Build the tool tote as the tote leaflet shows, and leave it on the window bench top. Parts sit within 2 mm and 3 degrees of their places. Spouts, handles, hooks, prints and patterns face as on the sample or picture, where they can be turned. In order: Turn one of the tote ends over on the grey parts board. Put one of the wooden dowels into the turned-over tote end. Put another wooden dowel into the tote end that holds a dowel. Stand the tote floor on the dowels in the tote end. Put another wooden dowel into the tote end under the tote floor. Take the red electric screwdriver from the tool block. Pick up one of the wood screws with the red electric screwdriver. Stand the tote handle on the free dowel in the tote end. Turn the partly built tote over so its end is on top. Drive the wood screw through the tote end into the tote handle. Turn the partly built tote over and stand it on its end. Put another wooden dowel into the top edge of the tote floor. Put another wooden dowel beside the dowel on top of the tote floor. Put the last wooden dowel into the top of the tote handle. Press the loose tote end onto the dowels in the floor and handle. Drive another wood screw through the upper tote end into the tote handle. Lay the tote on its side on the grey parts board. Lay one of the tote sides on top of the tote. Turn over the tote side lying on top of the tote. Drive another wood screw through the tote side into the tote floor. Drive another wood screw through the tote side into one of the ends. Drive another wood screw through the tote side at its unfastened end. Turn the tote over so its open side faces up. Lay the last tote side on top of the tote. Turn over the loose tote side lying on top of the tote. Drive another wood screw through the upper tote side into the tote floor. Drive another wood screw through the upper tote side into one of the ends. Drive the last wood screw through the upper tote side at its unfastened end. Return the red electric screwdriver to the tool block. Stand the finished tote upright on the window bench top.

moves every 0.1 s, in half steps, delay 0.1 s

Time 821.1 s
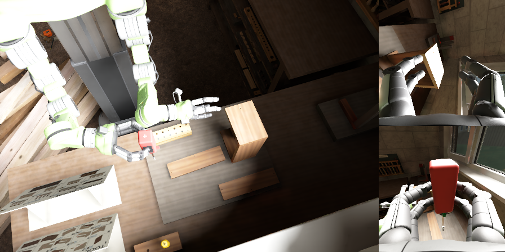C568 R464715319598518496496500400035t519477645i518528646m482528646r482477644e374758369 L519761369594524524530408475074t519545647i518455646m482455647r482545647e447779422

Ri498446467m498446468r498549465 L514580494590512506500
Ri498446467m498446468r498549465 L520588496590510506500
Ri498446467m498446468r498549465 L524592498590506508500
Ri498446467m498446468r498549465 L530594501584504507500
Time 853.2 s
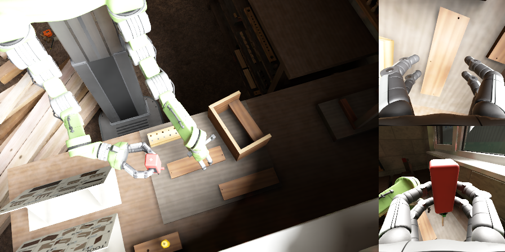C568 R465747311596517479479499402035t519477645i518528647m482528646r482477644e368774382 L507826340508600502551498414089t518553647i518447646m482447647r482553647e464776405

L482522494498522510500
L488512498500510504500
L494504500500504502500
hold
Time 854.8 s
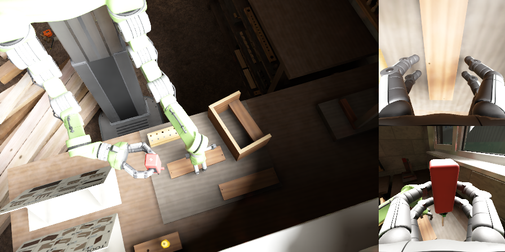C568 R465747311596517479479499402035t519477645i518528647m482528646r482477644e368774382 L504837339500600501533501406089t518553647i518447646m482447647r482553647e465781405

L498518502
L498510502
hold
hold
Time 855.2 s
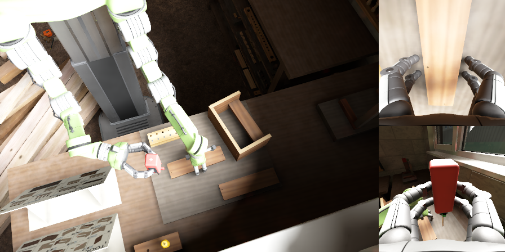C568 R465747311596517479479499402035t519477645i518528647m482528646r482477644e368774382 L504840338500600501533501406089t518553647i518447646m482447647r482553647e465783405

Rt499537480i501446466m501446467r501549467
hold
Lt500495500i500503500m500502500r500498500
Lt500493500i500505500m500505500r500496500
Li500505500
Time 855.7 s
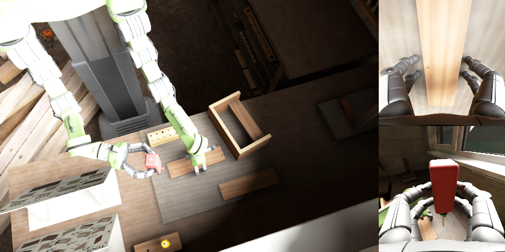C568 R465747311596517479479499402035t518477645i518528647m482528646r482478644e368774382 L504840339500600500533500406089t518553647i518447646m482447647r482553647e465783405

Lt500498500i500505500m500505500r500496500
Li500505500m500505500r500496500
Li500505500m500505500r500496500
Lt500499500i500505500m500505500r500496500
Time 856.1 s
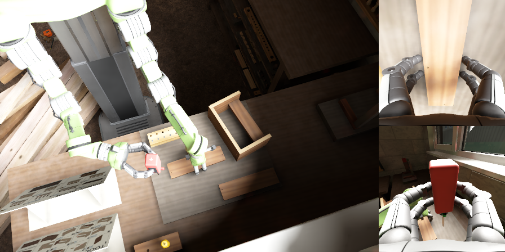C568 R465747311596517479479499402035t518477645i518528647m482528646r482478644e368774382 L504840339500600500533500406077t518546647i518454646m482453647r482548647e465783405

Lt500497500i500505500m500505500r500495500
Li500501500m500505500
Lt500501500i500501500m500501500r500499500
Lt500484498i500524496m500524496r500476496
Lt500467493i500547486m500546486r500454487
Lt500455486i500560473m500559473r500439474
L498488502i500558473
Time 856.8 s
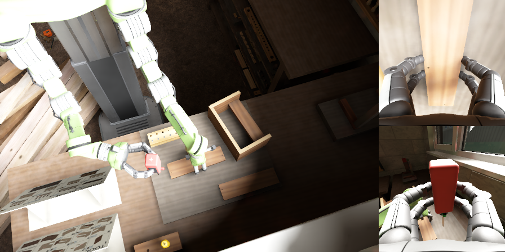C568 R465747311596517479479499402035t518477645i518528647m482528646r482478644e368774382 L504840339500600500533500406069t518544646i518459646m482459646r482544646e465783405

L498476502
L498456500t501457486
L498434502498498500500
L498412502
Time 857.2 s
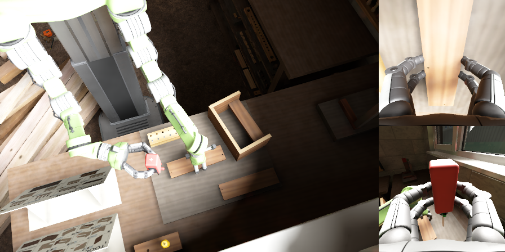C568 R465747311596517479479499402035t518477645i518528647m482528646r482478644e368774382 L504836338500600500533500406068t518543646i518459646m482459646r482543646e465782405

L498400502500500500500e508464488
Re502508496 L498396502e510458482
L498402502
L498420502
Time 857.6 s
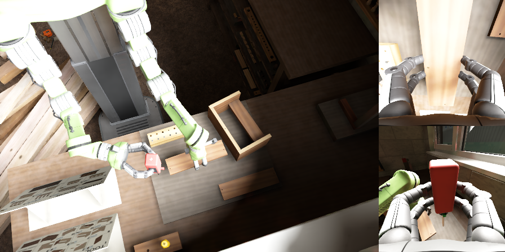C568 R465747311596517479479499402035t518477645i518528647m482528646r482478644e368774382 L504817339500600499534499406068t519543646i518459646m482459646r482543646e466775403

L498440502
L498462502
L498476502
Re502502498 Le498474500
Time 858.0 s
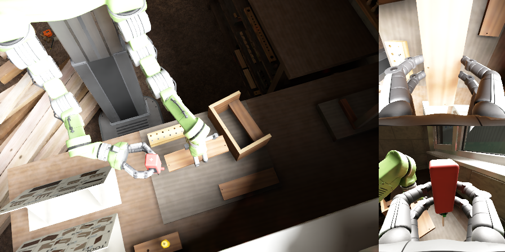C568 R465747311596517479479499402035t518477645i518528647m482528646r482478644e368774381 L504804338500600500534500406068t519543646i518459646m482459646r482543646e466767402

hold
hold
hold
hold
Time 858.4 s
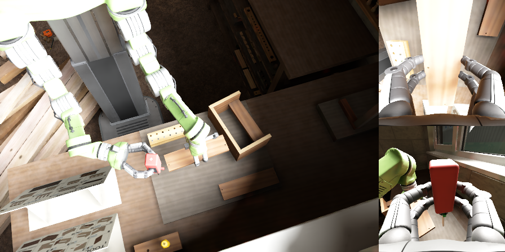C568 R465747311596517479479499402035t518477645i518528647m482528646r482478644e369775381 L504803338500600500534500406068t519543646i518459646m482459646r482543646e466763402

B498504498
B494511495
B489520492
R504496510498500500500 B484528489
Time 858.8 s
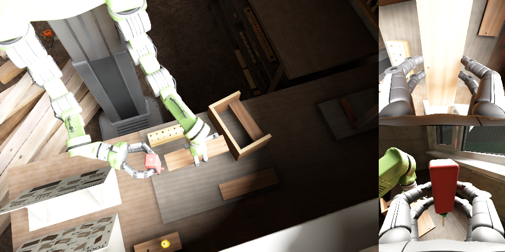C568 R465748311596517479478500402035t518477645i518528647m482528646r482478644e370775383 L504803339500600500533500406068t519543646i518459646m482459646r482543646e467763403

B480535486
B476542483
B473548481
B471553479
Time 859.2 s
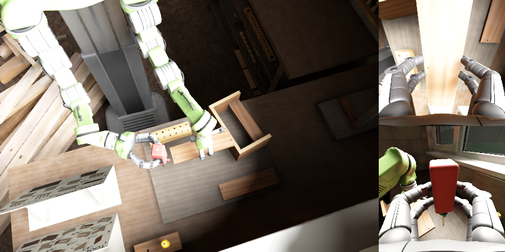C568 R471747321595517475475499403035t518477645i518528647m482528646r482478644e378775396 L511803347500600500529500404068t519543646i518459646m482459646r482543646e477763412

B469557477
B467560476
B466562475
B466562475
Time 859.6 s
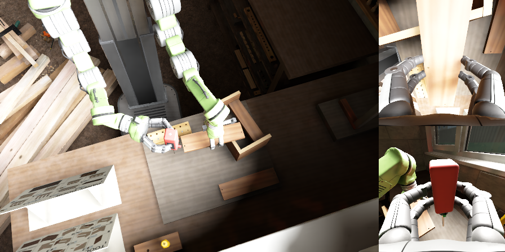C568 R482748335593517469468499405035t518477645i518528647m482528646r482478644e394775416 L524803358500600500523500403068t519543646i518459646m482459646r482543646e494763426

B466562474
B467561475
B468558476
B470554478
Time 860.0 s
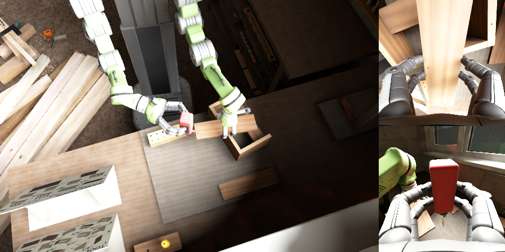C568 R495747350591517462461499408035t518477645i518528647m482528646r482478644e413775437 L538803370500600500515500401068t519543646i518459646m482459646r482543646e513763439

B473550480
B476545482
B479538485
B482530488
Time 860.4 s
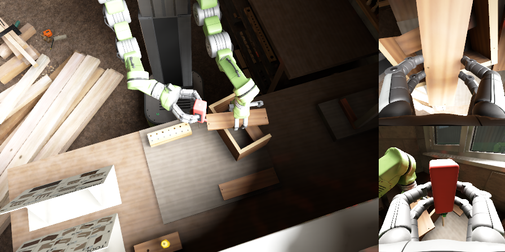C568 R507747362588517456456499410035t518477645i518528647m482528646r482478644e430775453 L551803378500600500509500400068t519543646i518459646m482459646r482543646e530763449

B487523491
B491515493
B496507497
hold
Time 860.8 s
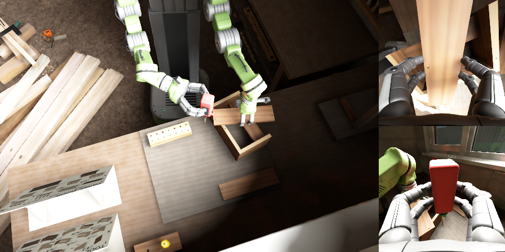C568 R512747367587517454453499412035t518477645i518528647m482528646r482478644e438775460 L557803382500600500507500400068t519543646i518459646m482459646r482543646e538763454

hold
hold
hold
hold
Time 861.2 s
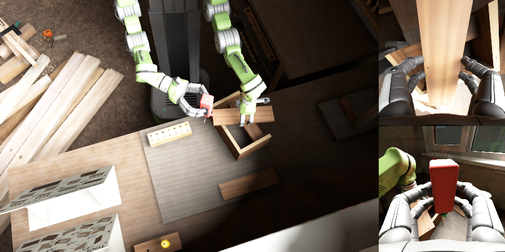C568 R512748366587517453453499412035t518477645i518528647m482528646r482478644e439775461 L557803382500600500506500400068t519543646i518459646m482459646r482543646e539763454

R500496506 L498496500500488500500
Re500502496 L492498494500472498500e496484492
L484498486500450498500
L480498482498432498500i501558473m501558473r501441474
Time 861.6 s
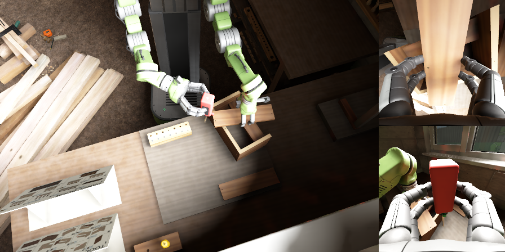C568 R513748367587517453453499412035t518477645i518528647m482528646r482478644e439775461 L557803382500600500516500401068t519543646i518459646m482459646r482543646e538762454

L480496482498420498500i501558473m501558473r501441474
L480496486498416498500i501558473m501558473r501441474
L480494490498414498500i501558473m501558473r501441474
L480494490498414500500i501558473m501558473r501441474
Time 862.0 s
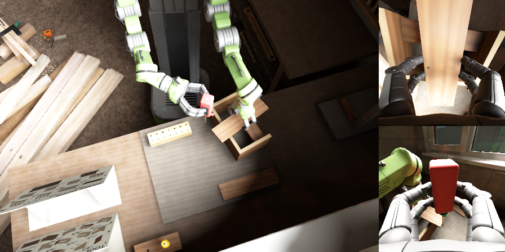C568 R512748367587517453453499412035t518477645i518528647m482528646r482478644e439775461 L553803377502600500565499424068t519543646i518459646m482459646r482543646e537758452

L478496492498412500500i501558473m501558473r501441474
L478498494498414500500i501558473m501558473r501441474
L478498494498414502500i501558473m501558473r501441474
L478500496498416504500i501558473m501558473r502441474e496492494
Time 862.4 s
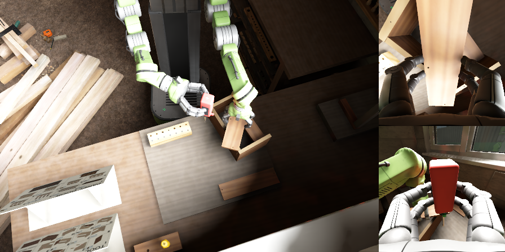C568 R512748367587517453453499412035t518477645i518528647m482528646r482478644e439775461 L549803375502600500598498479068t519543646i518459646m482459646r482543646e535753450

L478502496498422504500i502558473m502558473r502441474e496500494
L480506498498430502500t499458487i502558473m502558473r502441474e496496494
L486504498500448502500i502558473m502558473r502441474
L492502502500468502500i502558473m502558473r502441474
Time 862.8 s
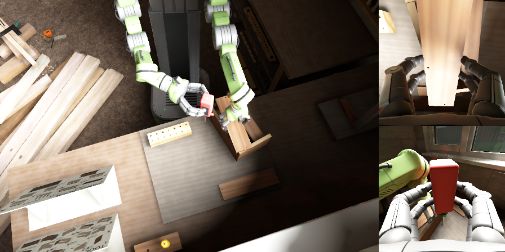C568 R512747367587517453453499412035t518477645i518528647m482528646r482478644e439775461 L545804373500600500594500535068t518543646i518459646m482459646r482543646e534752450

L496500502498484500500i502558473m502558473r502441474
Lt501458487i502558473m502558473r502441474
L498496502500500500500i502558473m502558473r502441474
Li502558473m502558473r502441474
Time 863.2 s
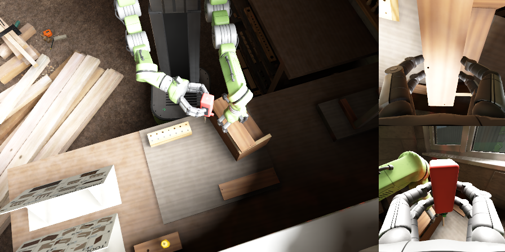C568 R512748367587517453453499412035t518477645i518528647m482528646r482478644e439775461 L544805373500600499587501550068t518543646i518459646m482459646r482543646e534751450

Li502558473m502558473r502441474
Li502558473m502558473r502441474
Li502558473m502558473r502441474
Li502558473m502558473r502441474
Li502558473m502558473r502441474
Li502558473m502558473r502441474
Re502510490 L498498504i502558473m502558473r502441474
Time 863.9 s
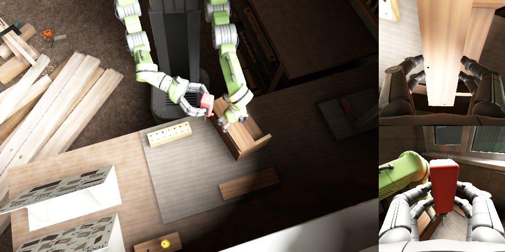C568 R512748367587517453453499412035t518477645i518528647m482528646r482478644e439775461 L544805373499600500587501549068t518543646i518459646m482459646r482543646e534751450

L498502504i502558473m502558473r502441474
L498508504i502558473m502558473r502441474
L498512504i502558473m502558473r502441474
L498520506i502558473m502558473r502441474
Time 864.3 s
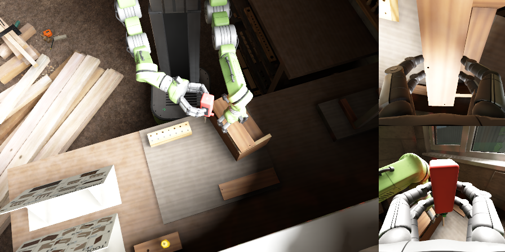C568 R512747367587517453453499412035t518477645i518528647m482528646r482478644e439776460 L544806373499600500587501549068t518543646i518459646m482459646r482543646e534752450

L496516506i502558473m502558473r502441474
L496512504i502558473m502558473r502441474
L498508502i502558473m502558473r502441474
L500504502i502558473m502558473r502441474
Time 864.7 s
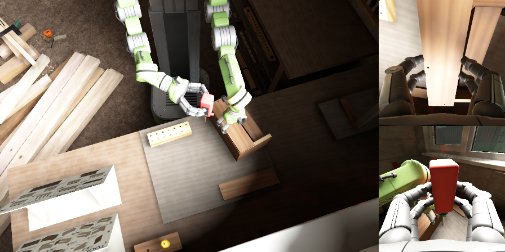C568 R512747367587517453453499412035t518477645i518528647m482528646r482478644e439776460 L543810374499600500587501549068t518543646i518459646m482459646r482543646e534755450

Li502558473m502558473r502441474
Li502558473m502558473r502441474
L498500504i502558473m502558473r502441474
Li502558473m502558473r502441474
R498500504 Lt500467492i502547484m502547484r502453485
R490510506500498500500 Lt500489499i501517498m501517498r501483498
R480524508500496500500 Lt500501500i500500501m500500501r500500501
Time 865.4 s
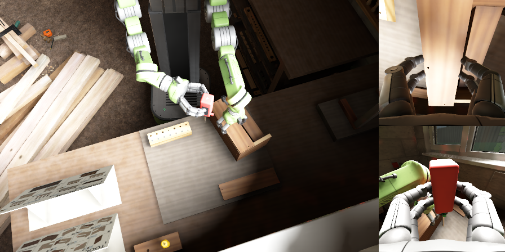C568 R512748367587517453453499412035t518477645i518528647m482528646r482478644e439776460 L543811374499600500587501549068t518543646i518459646m482459646r482543646e534755450

R464548509500494500500 Lt500501500i500499500m500499500r500501500
R450570513500490500500 Lt500501500i500499500m500499500r500501500
R442584515500488500500 L500496502t500502500i500499500m500499500r500501500
R440584515500488498500 L500490502t500505500i500494500m500494500r500505500
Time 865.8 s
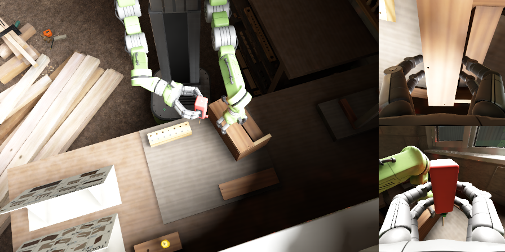C568 R505758369589517458457499410035t518477645i518528647m482528646r482478644e435780464 L543811374499600499587501549073t518545646i518456647m482457647r482546647e534755451

R440584517500488500500 L498476502t500509500i500489500m500489500r500510500
R444578517500488500500 L498466504t500506501i500491500m500491500r500508500
R454566513500490500500 L500464504i500495500r500503500
R464554511500492500500 L500472502m500499500
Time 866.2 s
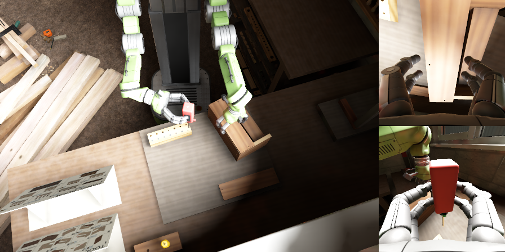C568 R493776372592517465465499406035t518477645i518528647m482528646r482478644e431785468 L543807374499600499587501549090t518553646i518448647m482448647r482553647e534753450

R472540510500494500500 L500484502t500499500
R478530506500496500500
R486518504
R492510506500498500500
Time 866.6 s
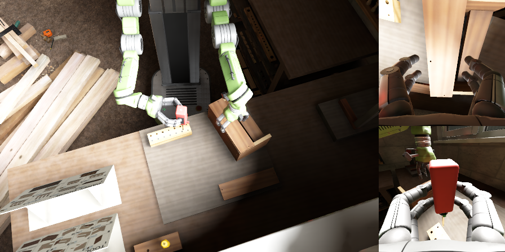C568 R487785374594517469469499405035t518477645i518528647m482528646r482478644e429787469 L543803374499600499587501549090t518553647i518447647m482447647r482553647e534751450

R496504506
Rt500538479r500549466
hold
hold
hold
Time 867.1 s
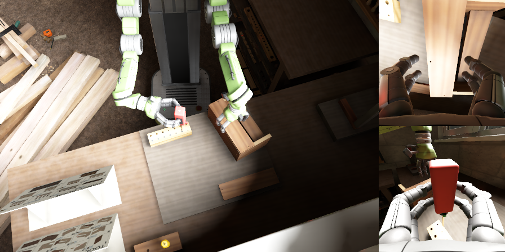C568 R486787374594517470470499405035t518477645i518528647m482528646r482478644e428787469 L543803374499600500587501549090t518553647i518447647m482447647r482553647e534751450

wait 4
R498498500
R496498498
hold
hold
hold
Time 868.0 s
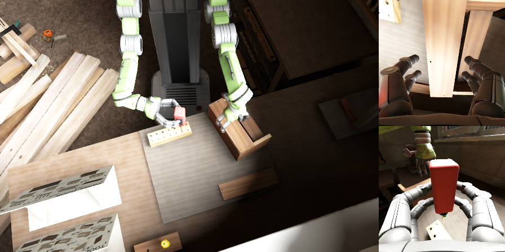C568 R485787373594517470470499405035t518477645i518528647m482528646r482478644e428787469 L543803374499600500587501549090t518553647i518447647m482447647r482553647e534751450

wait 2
R500502504
R500506506
R500514510
R500518512
R500518510
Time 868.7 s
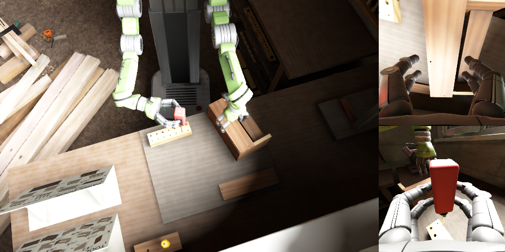C568 R485788374594517470470499405035t518477645i518528647m482528646r482478644e428788470 L543803374499600500587501549090t518553647i518447647m482447647r482553647e534751450

R500516508
R500512506
R500510504
R500510502
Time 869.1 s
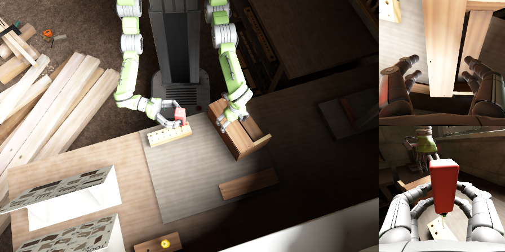C568 R485793375594517470470499405035t518477645i518528647m482528646r482478644e428789471 L543803374499600500587501549090t518553647i518447647m482447647r482553647e534751450

R500510502
R500510504 L500498502
R500512504
R500512502
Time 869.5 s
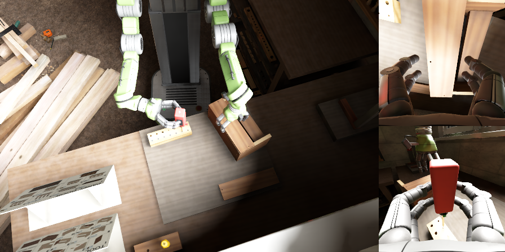C568 R486794375594516470470499405035t518477645i518528647m482528646r482478644e428789471 L543803374499600499587501549090t518553647i518447647m482447647r482553647e534751450

R500512502502498502500
hold
hold
hold
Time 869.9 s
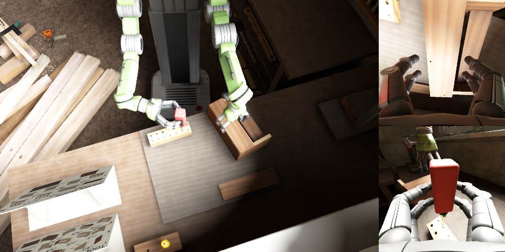C568 R486794375594516471471499404035t518477645i518528647m482528646r482478644e428789471 L543803374499600500587501549090t518553647i518447647m482447647r482553647e534751450

hold
hold
hold
hold
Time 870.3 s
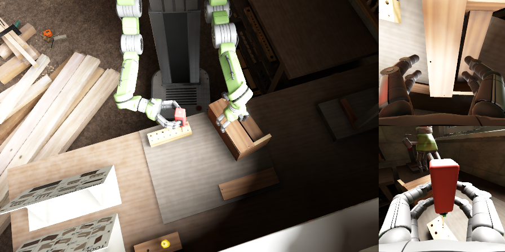C568 R486794375594516471471499404035t518477645i518528647m482528646r482478644e428789471 L543803374499600499587501549090t518553647i518447647m482447647r482553647e534751450

hold
hold
hold
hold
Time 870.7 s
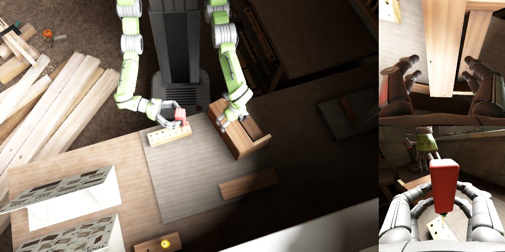C568 R486794375594516471471499404035t518477645i518528647m482528646r482478644e428789471 L543803374499600499587501549090t518553647i518447647m482447647r482553647e534751450

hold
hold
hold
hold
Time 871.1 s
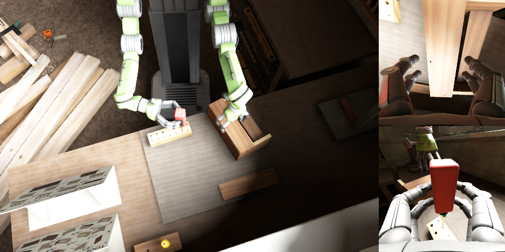C568 R486794375594516471471499404035t518477645i518528647m482528646r482478644e428789471 L543803374499600499587501549090t518553647i518447647m482447647r482553647e534751450

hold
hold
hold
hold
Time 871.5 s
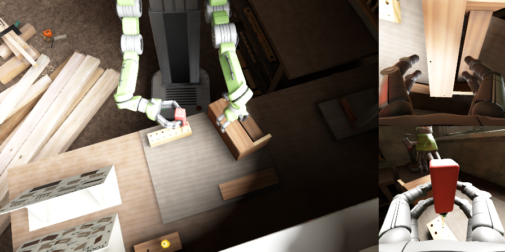C568 R486794375594516471471499404035t518477645i518528647m482528646r482478644e428789471 L543803374499600500587501549090t518553647i518447647m482447647r482553647e534751450

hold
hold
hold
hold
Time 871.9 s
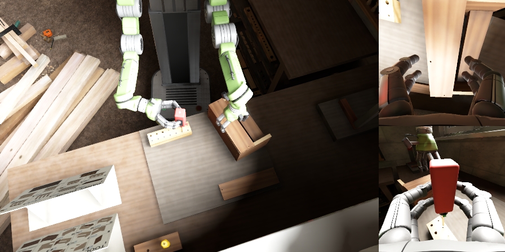C568 R486794375594516471471499404035t518477645i518528647m482528646r482478644e428789471 L543803374499600499587501549090t518553647i518447647m482447647r482553647e534751450

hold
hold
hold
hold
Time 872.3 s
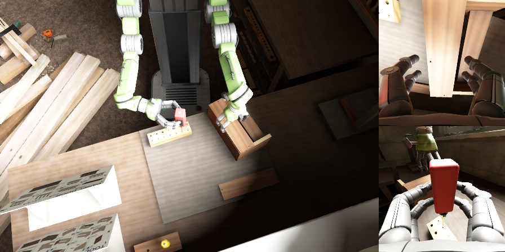C568 R486794375594516471471499404035t518477645i518528647m482528646r482478644e428789471 L543803374499600499587501549090t518553647i518447647m482447647r482553647e534751450

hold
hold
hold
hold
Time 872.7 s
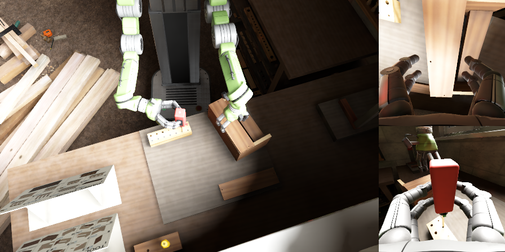C568 R486794375594516471471499404035t518477645i518528647m482528646r482478644e428789471 L543803374499600499587501549090t518553647i518447647m482447647r482553647e534751450

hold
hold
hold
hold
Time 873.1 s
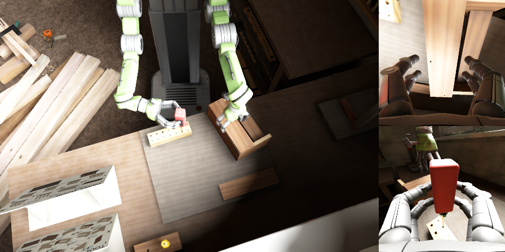C568 R486794375594516471471499404035t518477645i518528647m482528646r482478644e428789471 L543803374499600499587501549090t518553647i518447647m482447647r482553647e534751450

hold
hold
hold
R500502502 L506498504496500508500t500495500i500505500m500504500r500495500
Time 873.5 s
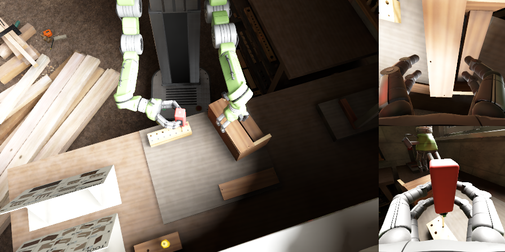C568 R486794375594516471471499404035t518477645i518528647m482528646r482478644e428789471 L543803374499600499587501549090t518553647i518447647m482447647r482553647e534751450

R500494502 L514496506490502518500t500490500i500511500m500510500r500489500
R500478504 L526496510481500534500t500489500i500512500m500511500r500488500
R502462504 L534498515473500546500i500512500m500511500r500488500
R502452504 L536502517469500553500t500496500i500512500m500511500r500488500
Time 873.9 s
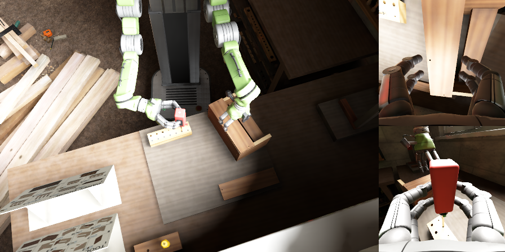C568 R485793375594517471471499404035t518477645i518528647m482528646r482478644e428789471 L546803374486599493586516548073t518544647i518455647m482454647r482545647e537752454

R500450504 L534508517467500555500t500497500i500512500m500512500r500488500
R498450504 L530514515467500557500t500494500i500512500m500512500r500488500
R498454502 L526518512467502557500t500490500i500512500m500512500r500488500
R498466500 L524524514467502557500t500488500i500505500m500507500r500494500
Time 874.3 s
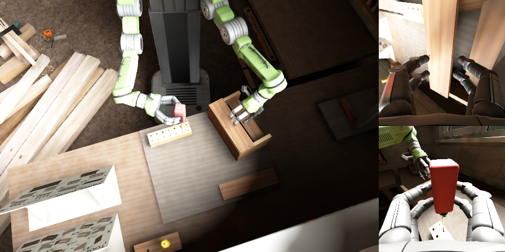C568 R486783376594517471471499404035t518477645i518528647m482528646r482478644e428787470 L552804376449581471571558540054t518539647i518469647m482467647r482531647e547758462

R500476500 L522526516469500557500t500487500i500505500m500506500r500494500
Re500496496 L518528520471498555500t500495499i500508498m500508498r500492498e540544503
Re500496498 L516526520471498549500t500484494i500527490m500527490r500473490e536548499
R498498504 L510522518479500538500t500496499i500504499m500504499r500496499
